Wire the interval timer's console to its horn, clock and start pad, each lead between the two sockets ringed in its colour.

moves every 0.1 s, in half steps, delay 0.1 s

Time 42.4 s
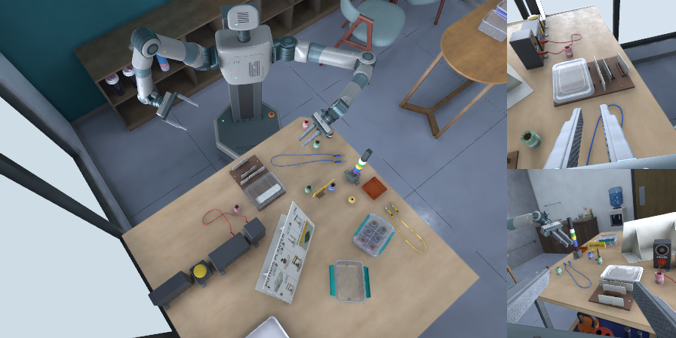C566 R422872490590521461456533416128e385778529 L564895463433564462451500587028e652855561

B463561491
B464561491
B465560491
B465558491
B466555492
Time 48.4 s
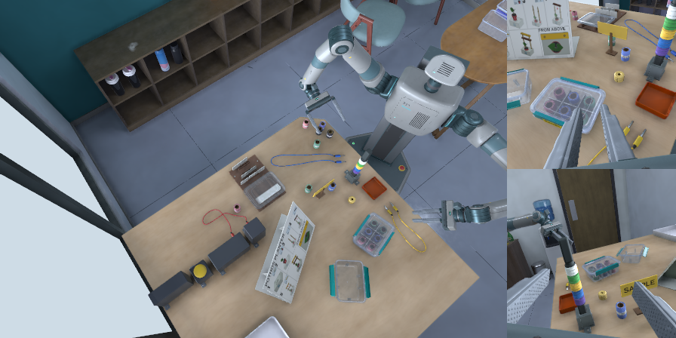C566 R600872470544521412412533464128e596777524 L690895357425564514519500598028e821855376

hold
hold
hold
hold
hold
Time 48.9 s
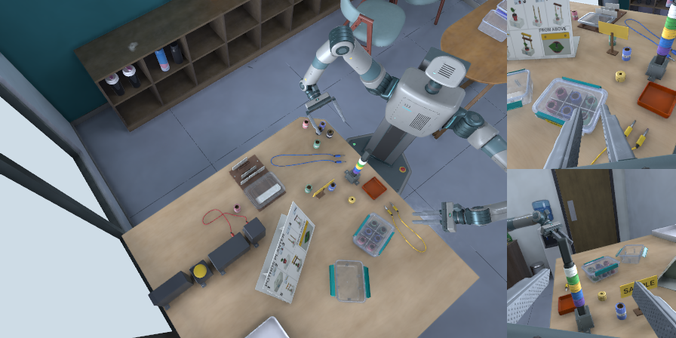C566 R600872469543521412412533465128e596778523 L689895356425564515519500598028e821855374

L502512504500510500500
L503526510500520500500
L505540516500530498500
L505548518500534498500
L507552521498538498500
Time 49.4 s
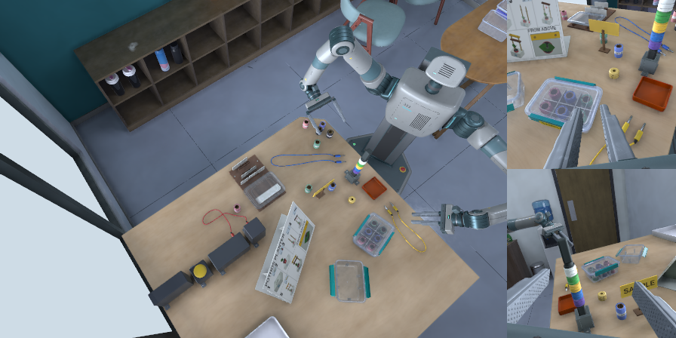C566 R600872469543521412412533465128e596778523 L690899357427565522530500596028e819857372

L507556521498540498500
L507556521498542498500
L507556521500542498500
L507556521500540498500
L507556521498540498500e445522478
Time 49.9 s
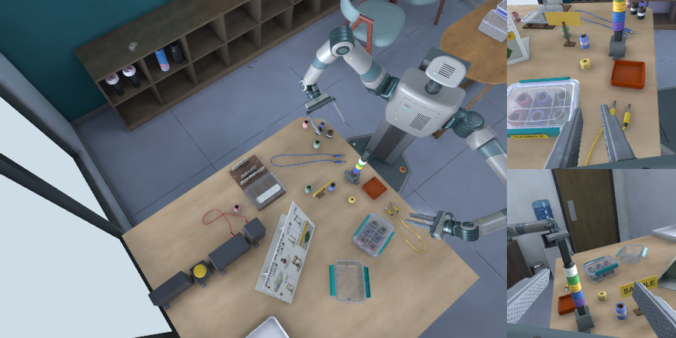C566 R600872469543521412412533465128e596778523 L691914362440566546561500579028e807865367

L505560520498538498500e445524480
L501562520498534498500e447522482
L497566520498528500500
L495564520498524500500
L495556518498520500500
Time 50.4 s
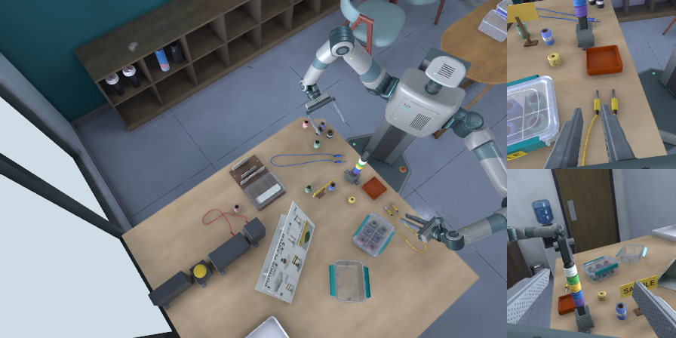C566 R600872469543521412412533465128e597778523 L692927366454567559579500561028e798870363

L495544514500514500500
L497526508500508500500
hold
hold
hold
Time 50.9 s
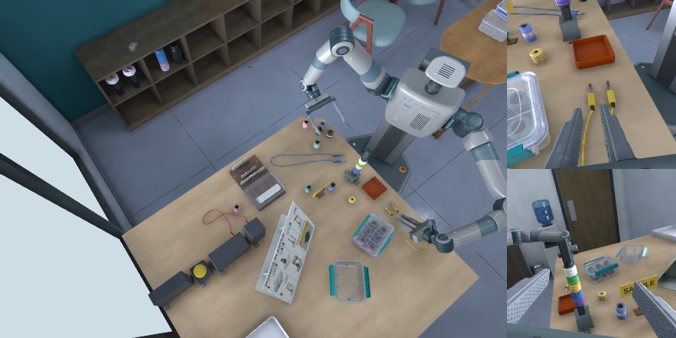C566 R600872469543521412412533465128e597778523 L691936368461567563585500553028e792874362

L489510521
L477522539498500498500
L472530550
L473528544
L480528535
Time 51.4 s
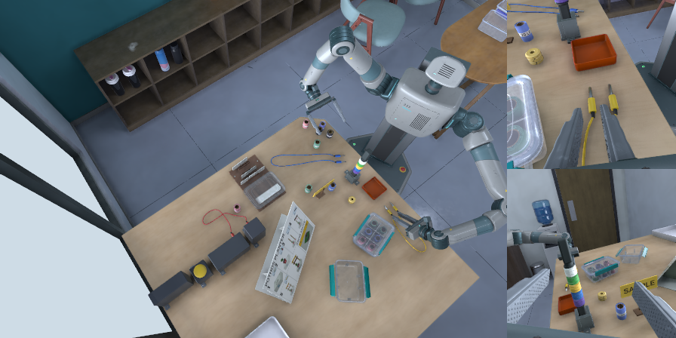C566 R600872469543521412412533465128e597778523 L687940373461567563585500553028e791876362

L486526527
L491522519
L495520514e490506499
L497514508
hold
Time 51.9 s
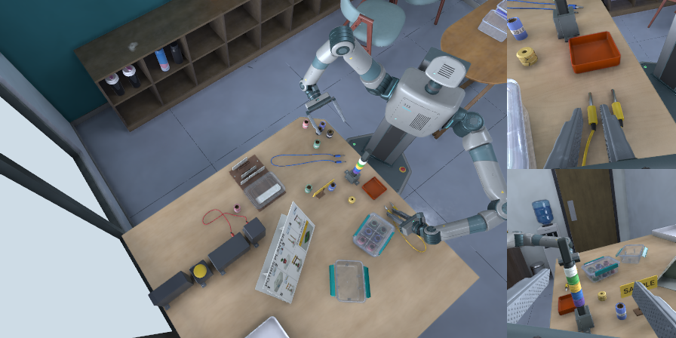C566 R600872469543521412412533465128e596777523 L684946379461567563585500553028e788879362

hold
hold
L502498500500500500472
hold
hold
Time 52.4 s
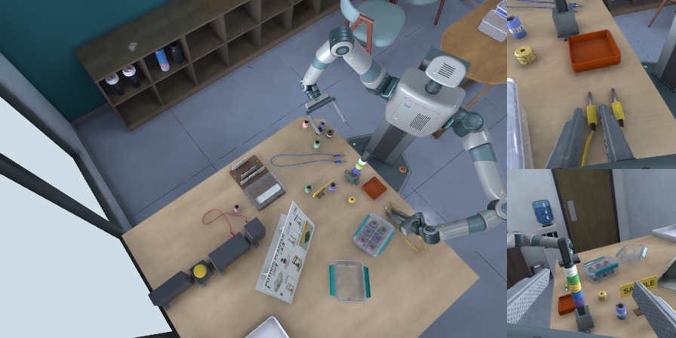C566 R600872469543521412412533465128e596777523 L684947379461567563585500553013e788879362

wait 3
L502494500
L502470496500498500500
L505440490500494500500
L509414481500484500500
L512400473500474500500
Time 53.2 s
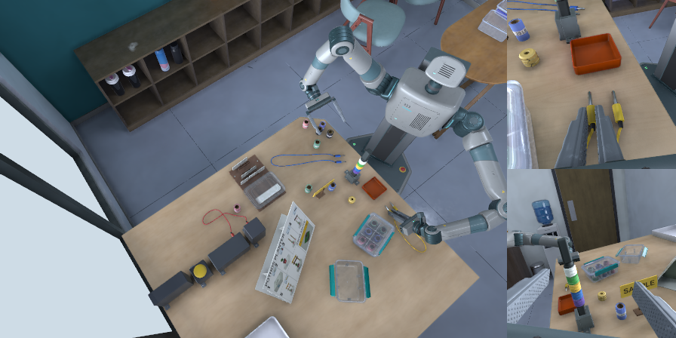C566 R600872469543521412412533465128e596777523 L684942378460568562584500554013e789877362

L513394463500466502500
L513396459500462502500e563450516
L513398457500458502500e561448518
L513398457500456500500e557450520
L513398457502456500500e555456522
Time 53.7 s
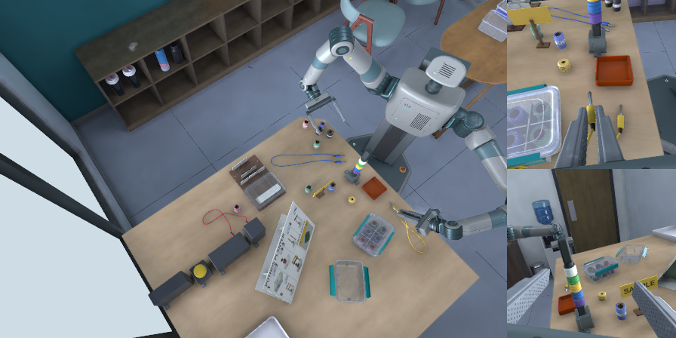C566 R600872469543521412412533465128e596777523 L687919370445568549567500574013e803865365

L513398457502458502500e551458524
L513400457500458502500
L513400459500458500500
L513398459500458500500
L513398457500458500500
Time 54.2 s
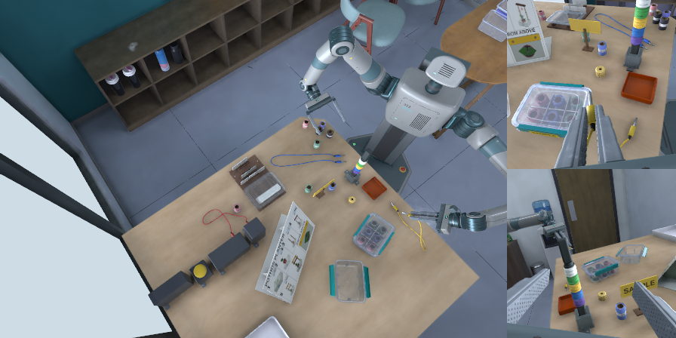C566 R600872469543521412412533465128e596778523 L689896359432567528538500593013e815855371

L515400457500456502500
L515400457500456502500
L515400461500456500500e515456515
L510398465498458500500e503452510
L508396472498458500500e497450508
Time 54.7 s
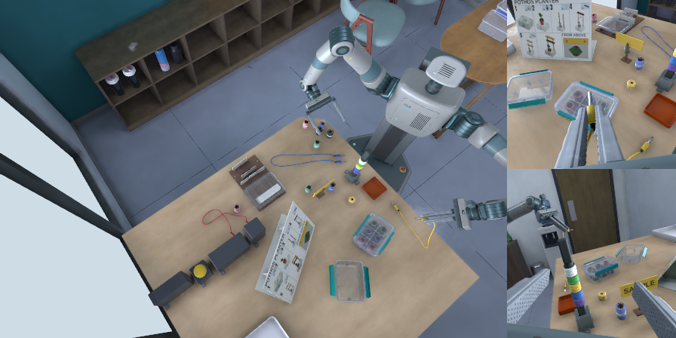C566 R600872469543521412412533465128e596778523 L693871348426567500500500600013e821844375

L505394480500458502500e492450505
L505392488500456502500
L505390492500456502500
L502390496498456502500
L500388498498456500500
